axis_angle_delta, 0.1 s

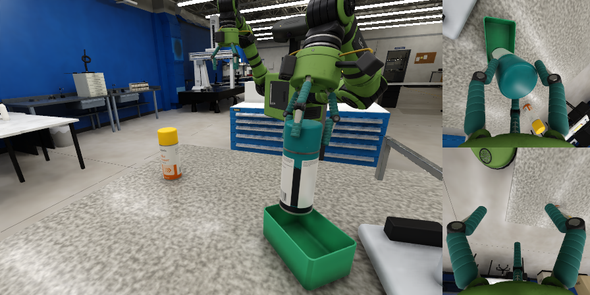R 410 52 357, 0 0 -100, 0 100 0, 102. L 500 610 236, 33 21 -92, 77 50 39, 70. Camera 765 907 350, -32 -89 -34, -94 35 -3

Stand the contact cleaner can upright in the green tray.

right position: 0.0 -0.1 0.0; gripper: 10.2
left position: -0.2 0.3 0.1; rotation: 0.88 0.04 0.48 0.2; gripper: 5.1
